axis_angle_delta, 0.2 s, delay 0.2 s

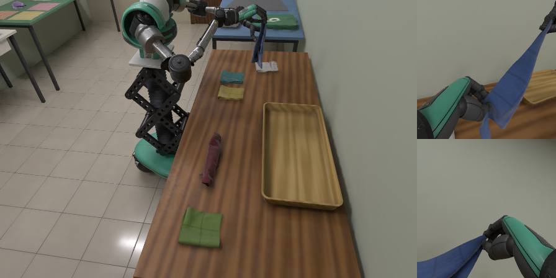R 578 -48 1198, 76 23 -61, 58 18 80, 0, tips 15 47 121, 22 55 125, 4 52 123, -12 51 122, -28 52 109. L 568 99 1030, 11 -65 -75, -98 5 -19, 0, tips 16 -45 121, 22 -57 125, 4 -54 124, -13 -51 122, -28 -53 109. Base. Camera 526 -1473 1680, -13 74 -66, 99 14 -3

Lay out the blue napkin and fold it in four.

right position: -0.7 1.3 1.5; rotation: 0.22 -0.83 0.51 1.8; gripper: 0.0; thumb: 0.2 1.2 -0.6; index: -0.2 -1.1 -0.5; middle: 0.0 -0.1 -0.1; little: 0.0 0.0 0.0
left position: -0.8 -2.7 -1.9; rotation: -0.63 0.62 -0.47 11.2; thumb: 0.2 -1.2 -0.5; index: -0.1 1.3 -0.5; middle: 0.0 0.4 -0.2; ring: 0.0 0.0 0.0; little: 0.0 0.0 0.0
base: 0.0 0.0 0.0
